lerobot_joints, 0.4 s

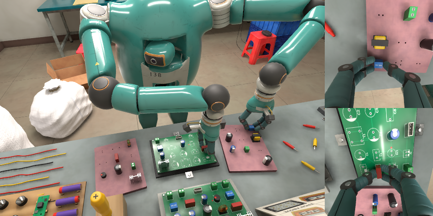R joints 87 17 -68 80 -104 91 82, 433 77 38, -6 3 -100, -100 7 6, 5, tips 0 -11 144, 12 10 146, -12 12 146. L joints 87 82 -93 124 -98 65 -39, 375 286 32, 0 0 -100, -19 -98 0, 17, tips 0 17 145, 12 -17 146, -12 -17 146. Torso joints 458. Base. Camera 808 -127 594, -73 11 -67, 19 98 -4
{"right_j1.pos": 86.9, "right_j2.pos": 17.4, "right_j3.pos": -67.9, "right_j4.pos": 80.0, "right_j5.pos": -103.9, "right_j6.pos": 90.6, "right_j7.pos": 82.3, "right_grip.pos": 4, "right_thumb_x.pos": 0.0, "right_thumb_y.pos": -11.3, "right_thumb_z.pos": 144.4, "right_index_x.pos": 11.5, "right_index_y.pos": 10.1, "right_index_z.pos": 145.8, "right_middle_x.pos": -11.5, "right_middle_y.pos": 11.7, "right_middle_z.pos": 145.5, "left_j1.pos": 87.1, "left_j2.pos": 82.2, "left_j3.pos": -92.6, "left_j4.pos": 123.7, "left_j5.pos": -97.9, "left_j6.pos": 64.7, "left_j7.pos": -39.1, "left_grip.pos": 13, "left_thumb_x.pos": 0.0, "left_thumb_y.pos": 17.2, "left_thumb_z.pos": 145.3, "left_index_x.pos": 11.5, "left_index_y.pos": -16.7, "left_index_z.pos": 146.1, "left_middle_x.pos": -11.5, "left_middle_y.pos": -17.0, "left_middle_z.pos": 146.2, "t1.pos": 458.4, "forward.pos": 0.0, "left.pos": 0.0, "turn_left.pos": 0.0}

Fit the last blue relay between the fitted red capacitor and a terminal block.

{"right_j1.pos": 87.4, "right_j2.pos": 17.8, "right_j3.pos": -67.7, "right_j4.pos": 80.8, "right_j5.pos": -103.6, "right_j6.pos": 91.0, "right_j7.pos": 82.7, "right_grip.pos": 0, "right_thumb_x.pos": 0.0, "right_thumb_y.pos": 3.8, "right_thumb_z.pos": 137.0, "right_index_x.pos": 11.5, "right_index_y.pos": -3.7, "right_index_z.pos": 140.1, "right_middle_x.pos": -11.5, "right_middle_y.pos": -0.3, "right_middle_z.pos": 141.5, "left_j1.pos": 87.3, "left_j2.pos": 82.4, "left_j3.pos": -92.5, "left_j4.pos": 124.0, "left_j5.pos": -97.9, "left_j6.pos": 64.8, "left_j7.pos": -39.0, "left_grip.pos": 0, "left_thumb_x.pos": 0.0, "left_thumb_y.pos": 7.4, "left_thumb_z.pos": 141.6, "left_index_x.pos": 11.5, "left_index_y.pos": -10.0, "left_index_z.pos": 144.4, "left_middle_x.pos": -11.5, "left_middle_y.pos": -9.9, "left_middle_z.pos": 144.6, "t1.pos": 457.5, "forward.pos": 0.0, "left.pos": 0.1, "turn_left.pos": 0.0}
